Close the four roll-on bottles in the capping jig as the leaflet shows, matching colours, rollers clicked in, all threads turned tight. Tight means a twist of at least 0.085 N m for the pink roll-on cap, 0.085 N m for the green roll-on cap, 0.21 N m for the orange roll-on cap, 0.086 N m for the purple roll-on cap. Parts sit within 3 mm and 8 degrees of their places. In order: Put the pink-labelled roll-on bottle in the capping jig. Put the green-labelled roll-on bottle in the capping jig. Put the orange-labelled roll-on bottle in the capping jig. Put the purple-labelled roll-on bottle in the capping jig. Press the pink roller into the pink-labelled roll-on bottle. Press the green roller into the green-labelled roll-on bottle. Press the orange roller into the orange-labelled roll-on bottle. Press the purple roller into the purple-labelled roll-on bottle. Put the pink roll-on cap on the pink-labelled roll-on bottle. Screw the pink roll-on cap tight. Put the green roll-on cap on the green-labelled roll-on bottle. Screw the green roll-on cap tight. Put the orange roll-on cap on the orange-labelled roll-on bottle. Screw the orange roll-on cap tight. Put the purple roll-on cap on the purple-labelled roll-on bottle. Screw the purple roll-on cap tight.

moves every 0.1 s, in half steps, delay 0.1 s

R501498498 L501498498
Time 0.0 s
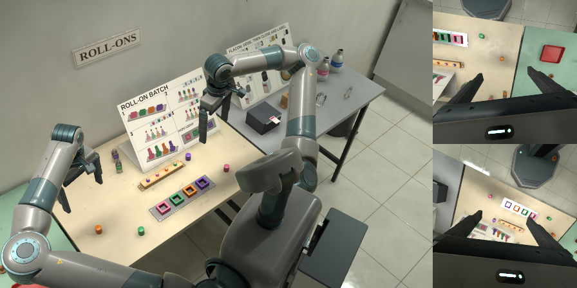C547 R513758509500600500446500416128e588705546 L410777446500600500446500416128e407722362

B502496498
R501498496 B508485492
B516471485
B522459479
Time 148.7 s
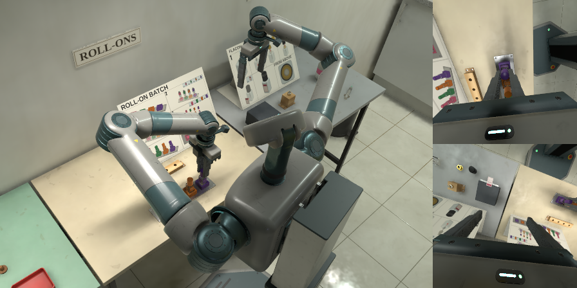C547 R549757586500600501437501422128e627720574 L506814506499600500558501418023e440717461

L500504496500648500500
L500504496500648500500
L499504497500650500500e496526503
L501504498500650500500
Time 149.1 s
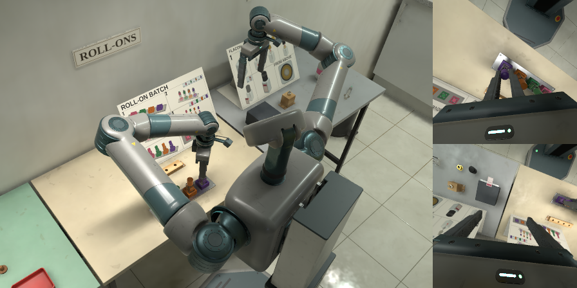C547 R549757586500600501437501422128e627720574 L505814506500600501477501403023e438721461

L501504498500650500500
L500504496500648500500
L500504496500648500500e497518501
L500504496500648500500
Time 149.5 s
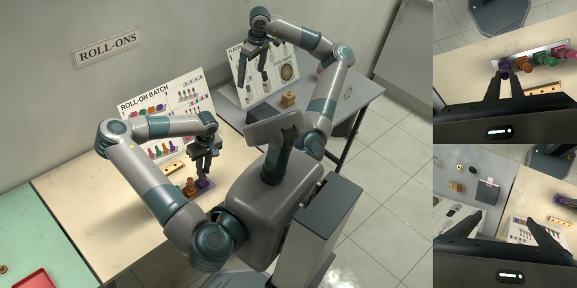C547 R549757585500600501437501422128e627720574 L505814506500600500412500453023e437724460

L500504496500650500500
L499504497500642500500
L499504497500602500500
L501504498500556500500
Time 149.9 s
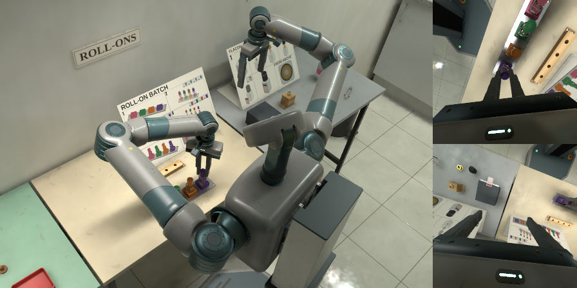C547 R549757586500600501437501422128e627721574 L505814506500600500406500534023e437726460

hold
hold
hold
hold
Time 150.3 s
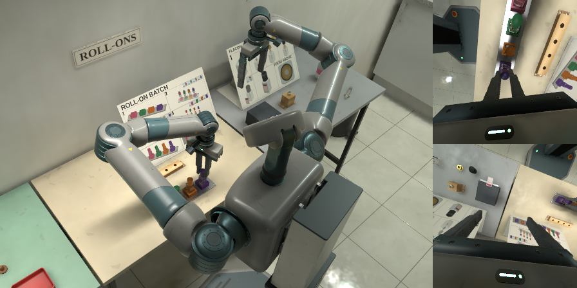C547 R549757585500600501437501422128e627721574 L505814506500600500412500548023e437728460

L500504496500500500510
hold
hold
hold
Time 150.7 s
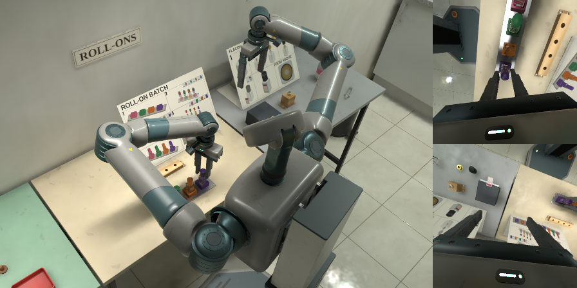C547 R549757586500600500437500422128e627721574 L505815506500600500412500548033e437728460

L501496498500476500500
L501498498500430500500e503490502
L501498498500388500500
L499498497502362501500
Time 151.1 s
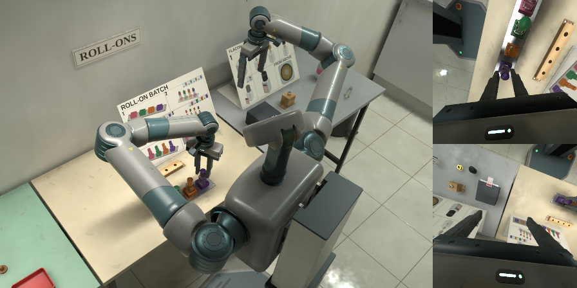C547 R549757586500600501437501422128e627721574 L506815506500600500404500528033e437727461

L499498497500354500500
L499496497500352500500e503482499
L501498498501352498500
L501498498500352500500
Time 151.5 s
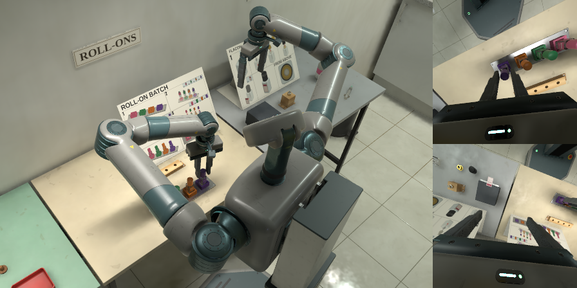C547 R549757586500600501437501422128e627721574 L505815506500600500415500448033e437725461

L502498497500352500500
L501498498500352500500e508480502
L501498498500352500500
L499498497500352500500
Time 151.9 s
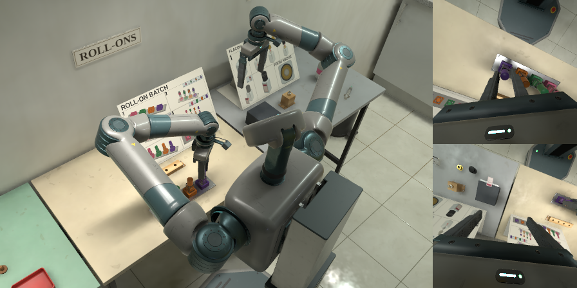C547 R549757586500600501437501422128e627721574 L505815506500600500483500401033e438722461

L500498496500352500500
L500496496502352501500
L500496496502352501500e511476501
L501498498503352499500
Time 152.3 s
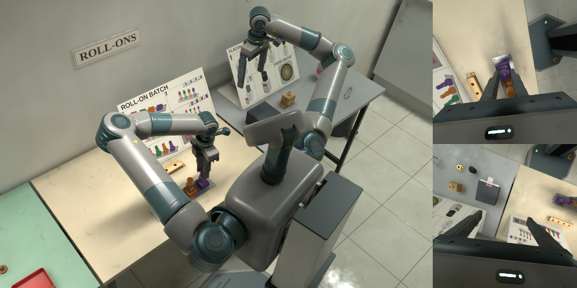C547 R549757586500600501437501422128e627721574 L505815506500600500563500422033e440718461

L501498498501352498500
L499498497501352498500e514476503
L499498497500352500500
L499496497500352500500
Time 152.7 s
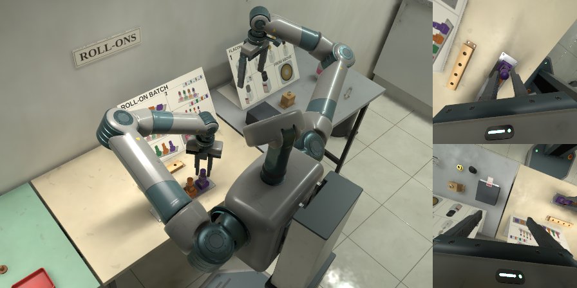C547 R549757586500600501437501422128e627721574 L505815506500600500600500496033e441714461

L501498498500352500500e520468504
L501498498500352500500
L501498498500352500500
L501498498500374500500
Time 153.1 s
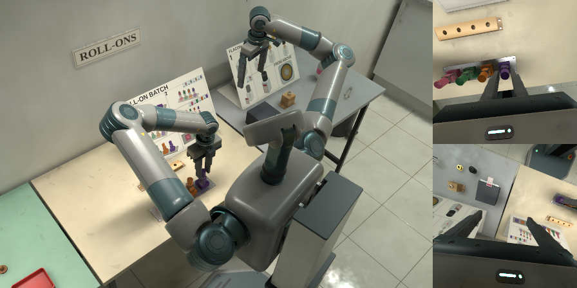C547 R549757586500600501437501422128e627720574 L506815506500600500568500573033e444708461

L499498497500418500500
L500498496500462500468
hold
hold
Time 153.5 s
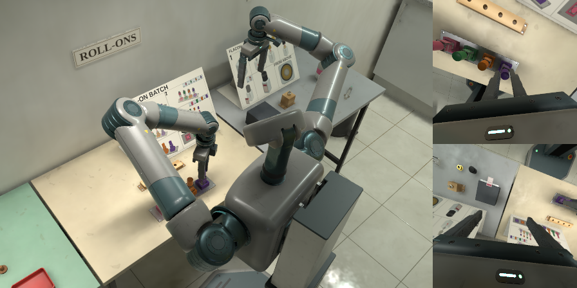C547 R549757586500600501437501422128e627720574 L505815506500600500529500596023e447705461

hold
L501498498500522500500
L501498498500566500500
L499498497500608500500e484528500
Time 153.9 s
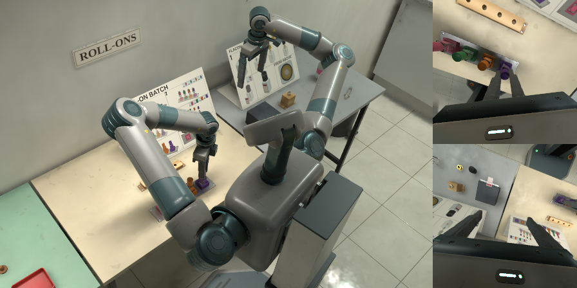C547 R549757586500600501437501422128e627720574 L505815506500600500534500594023e447705461

L501498498501634498500
L499500497501644498500
L501500498501646498500
L501500498500648500500e484534500
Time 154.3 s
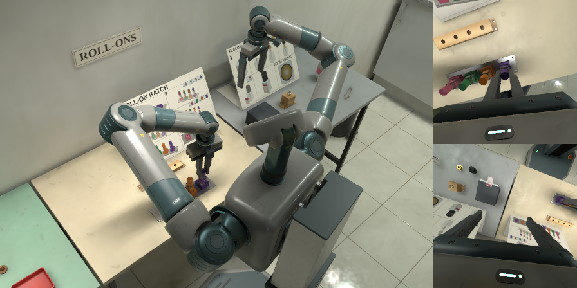C547 R549757586500600501437501422128e627720574 L505815506500600500589500546023e444709461

L501500498500648500500
L502500497500648500500
L502500497501648498500e488528498
L502500497501648498500
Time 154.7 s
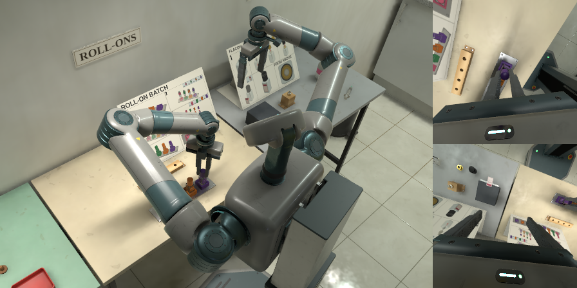C547 R549757586500600501437500422128e627720574 L505815506499600500593500463023e441715461

L501500498501648498500
L501500498500648500500
L501500498500648500500
L502500497500648500500e493522501
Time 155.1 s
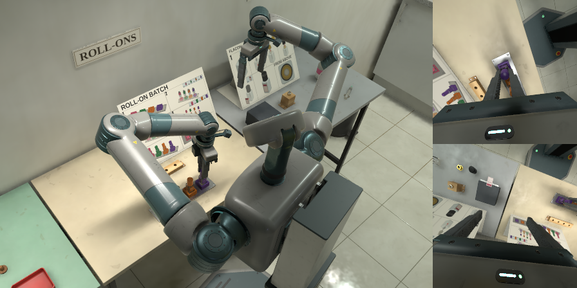C547 R549757586500600501437501422128e627721574 L505815506500600500533500406023e439719461

L500500496500648500500
L502500497500648500500
L501500498500648500500
L501500498500648500500e496522503
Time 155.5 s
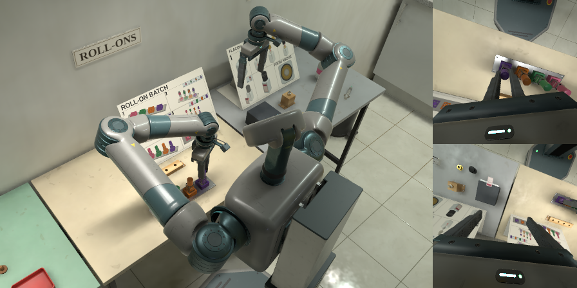C547 R549757586500600501437501422128e627721574 L505815506500600500451500413023e438722461

L499500497500648500500
L499500497500648500500
L499500497500626500500
L501500498500582500500
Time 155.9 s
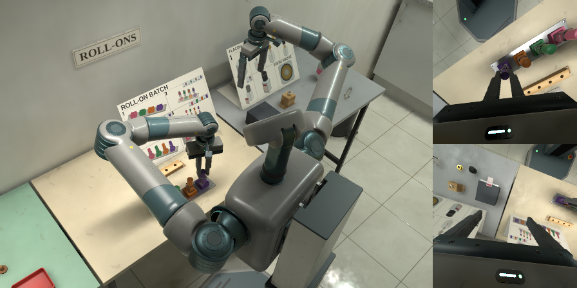C547 R549757586500600501437500422128e627720574 L505815506500600500402500479023e437726460

hold
hold
hold
hold
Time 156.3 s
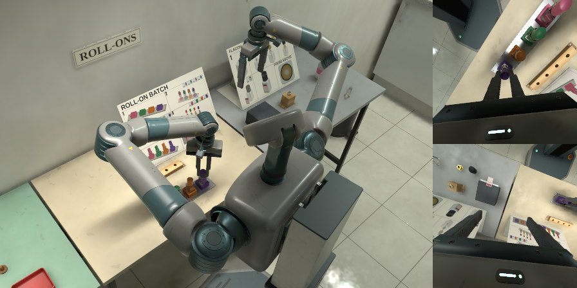C547 R549757585500600501437501422128e627720574 L505815506500600500400500504023e437727461

L500500496500500500510
hold
hold
L501498498
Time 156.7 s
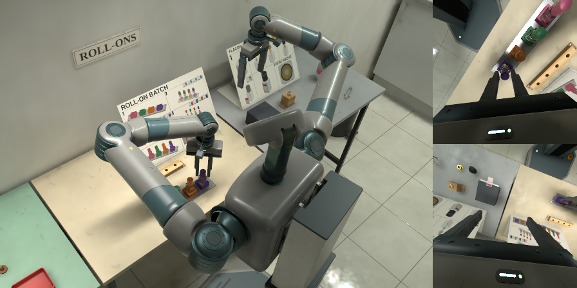C547 R549757586500600500437500422128e627720574 L505815506500600500400500504033e437727461

L501498498502494501500
L501498498502458501500e505492503
L499498497500412500500
L499498497500376500500
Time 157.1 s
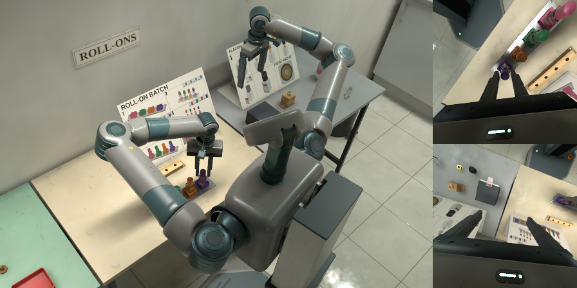C547 R549757586500600501437501422128e627720574 L506815506500600500400500492033e437727461

L501498498501358498500e504484500
L501498498500354500500
L501498498500352500500
L500498496500352500500
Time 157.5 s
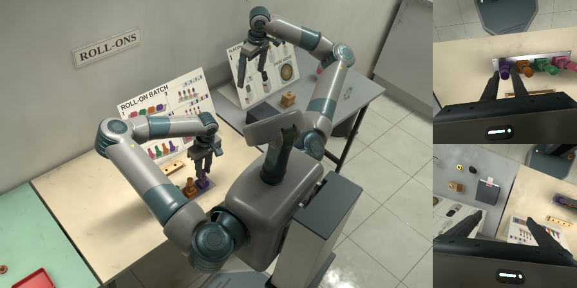C547 R549757586500600501437501422128e627720574 L505815506500600500436500424033e438724461

L499498497501352498500e508484502
L500498496501352498500
L501498498500352500500
L502498497500352500500
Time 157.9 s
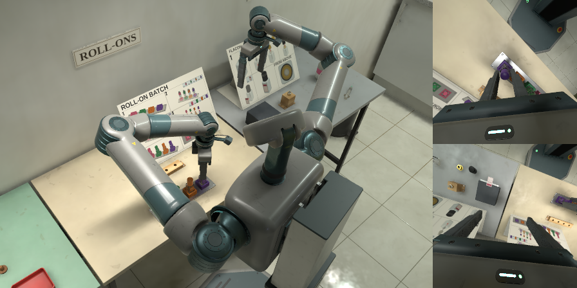C547 R549757586500600501437501422128e627720574 L505815506500600500515500401033e439721461

L501498498500352500500e509476500
L499498497500352500500
L499498497500352500500
L499498497500354500500
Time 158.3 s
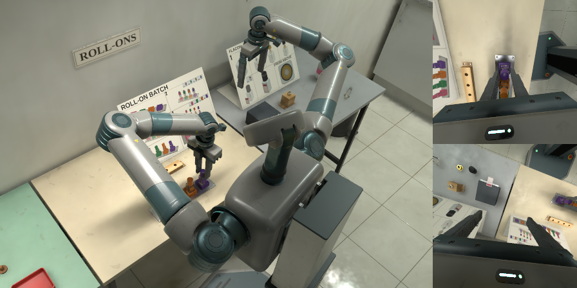C547 R549757586500600500437501422128e627721574 L506815506500600500584500446033e440717461

L501498498502354501500
L501498498502352501500e516472504
L501498498500352500500
L499498497500352500500
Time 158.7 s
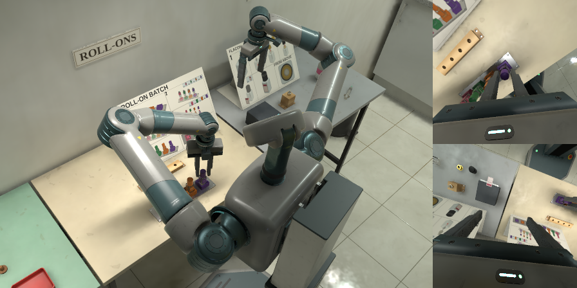C547 R549757586500600501437501422128e627720574 L505815506500600500596500528033e442713461

L502498497500352500500e520466502
L500498496500358500500
L502498497500394500500
L499498497500440500467
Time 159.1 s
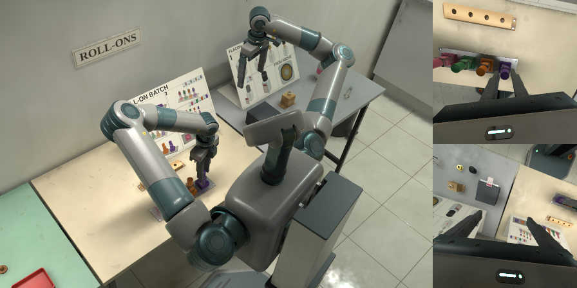C547 R549757586500600501437501422128e627721574 L506815506500600500544500590033e445707462

L499498497
hold
hold
L501498498502506501500
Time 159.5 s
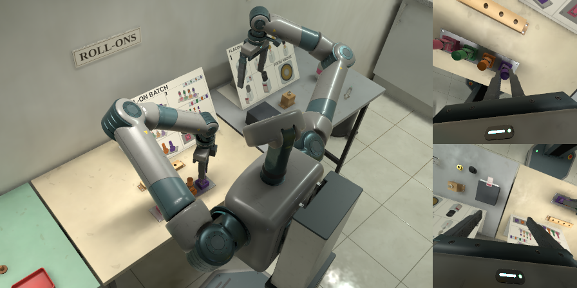C547 R549757586500600501437501422128e627721574 L505815506500600500528500596023e446706462

L501498498502544501500
L501498498502590501500
L499498497500626500500
L499500497500640500500
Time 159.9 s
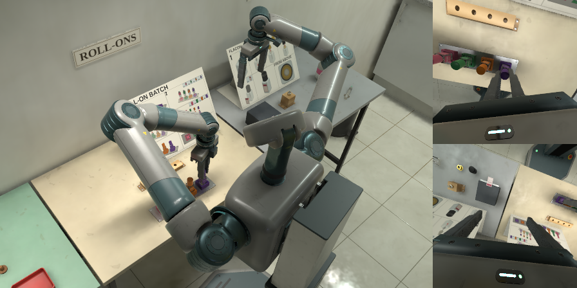C547 R549757586500600501437501422128e627721574 L506815506500600500555500583023e446707462

L499500497501646498500e480534498
L501500498501648498500
L501498498500648500500
L501498498502648501500
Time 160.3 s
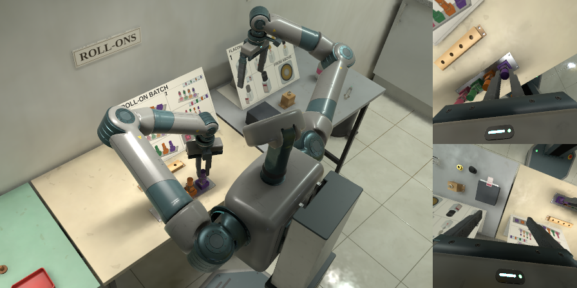C547 R549757586500600501437501422128e627720574 L505816506500600500599500515023e442712461

L501500498501648498500
L501500498501648498500e488528498
L501500498501648498500
L501500498500648500500
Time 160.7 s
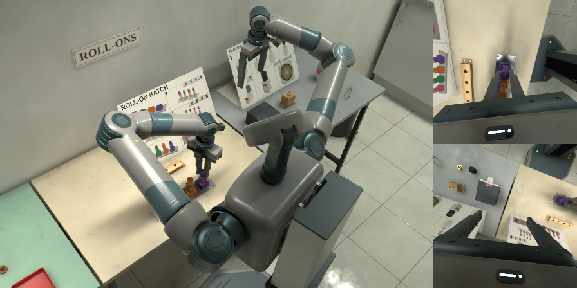C547 R549757586500600501437501422128e627720574 L505816506500600500576500435023e440717461

L501500498500648500500
L502500497500648500500e493522501
L502500497500648500500
L502500497500648500500
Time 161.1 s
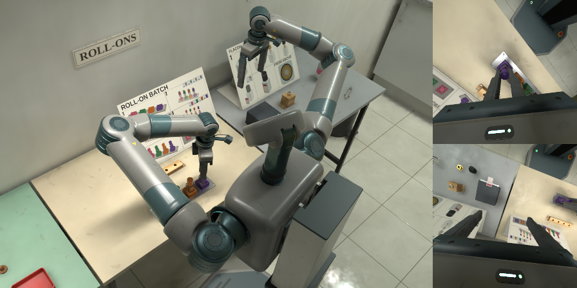C547 R549757586500600501437500422128e627721574 L505816506499600500502500400023e439721461

L502500497500648500500
L502500497498648499500
L502500497498648499500e496518500
L502500497498648499500
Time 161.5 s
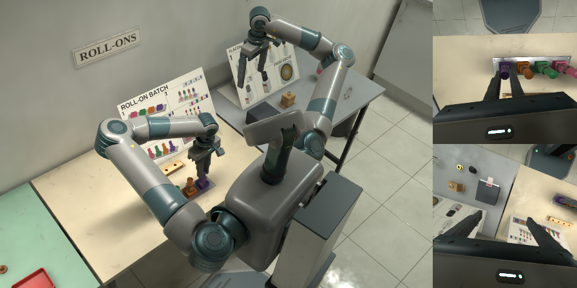C547 R549757586500600501437500422128e627720574 L505816506500600501426500433023e438724461

L502500497500650500500
L501500498500650500500
L501500498502648501500e497514501
L501500498500612500500
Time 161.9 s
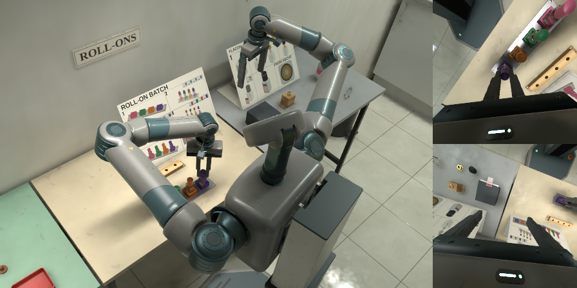C547 R549757585500600501437501422128e627721574 L505816506500600500401500510023e437727461

L502500497500568500500
hold
hold
hold
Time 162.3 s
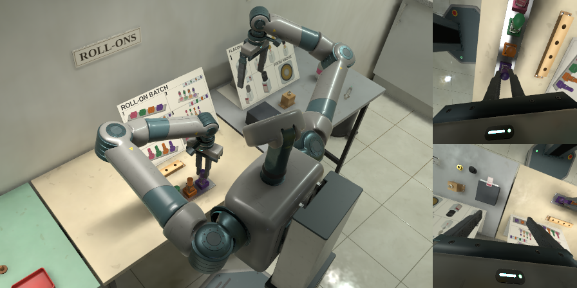C547 R549757586500600501437501422128e627721574 L505816506500600500411500546023e437728461

hold
L501500498501504498513
hold
hold
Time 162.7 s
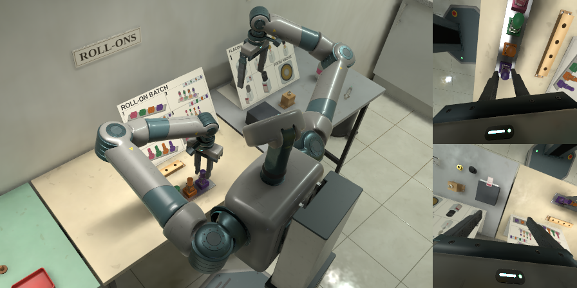C547 R549757586500600501437501422128e627721574 L506816506500600500412500547036e437728461

hold
hold
hold
L499478497
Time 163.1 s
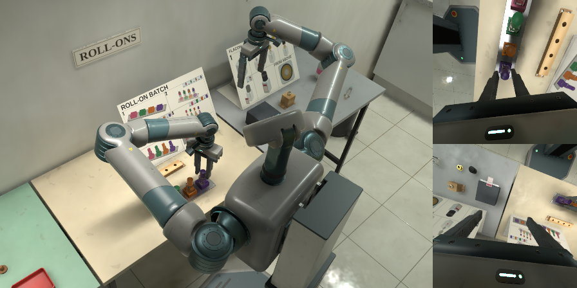C547 R549757586500600501437501422128e627720574 L506816506500600500412500548036e437728461

L499456497
L499426497
L500404496
L502392497
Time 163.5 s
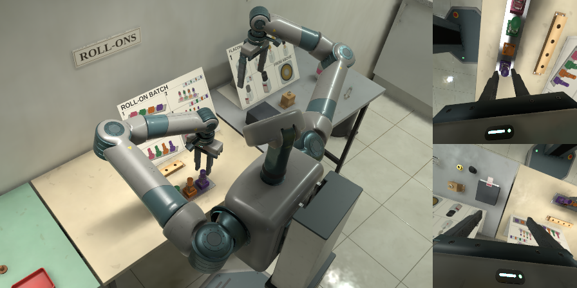C547 R549757586500600501437501422128e627720574 L505809506500600500412500548036e436725460

L502390497e509432484
L502408497
L501430498
L499458497
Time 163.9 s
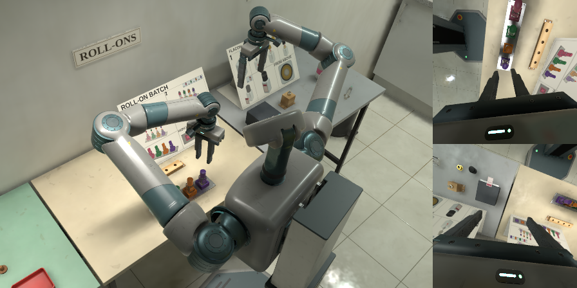C547 R549757586500600501437501422128e627721574 L506792506500600500412500548036e437714457

hold
L499492497
hold
hold
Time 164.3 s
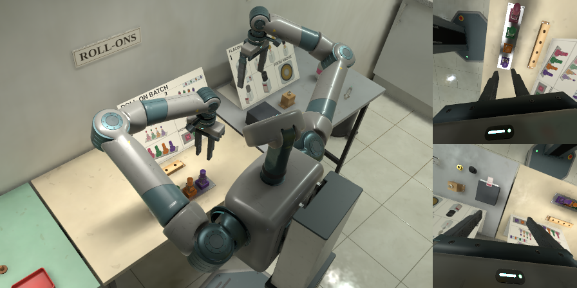C547 R549757586500600501437501422128e627721574 L505788506500600500412500548036e437711456

hold
hold
hold
hold
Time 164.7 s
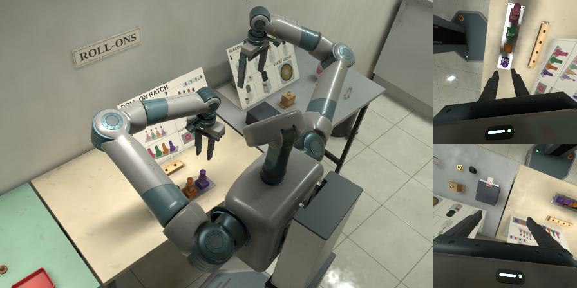C547 R549757586500600501437501422128e627721574 L505788506500600500412500548036e437711456

hold
hold
hold
hold
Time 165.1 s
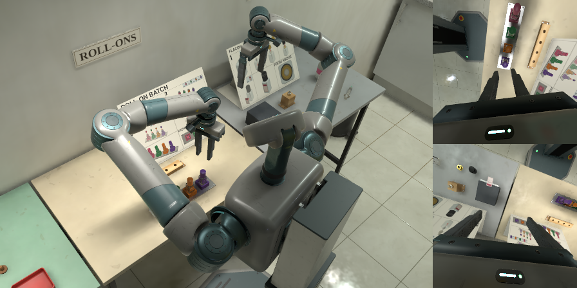C547 R549757586500600501437501422128e627721574 L505788506500600500412500548036e437711456

done
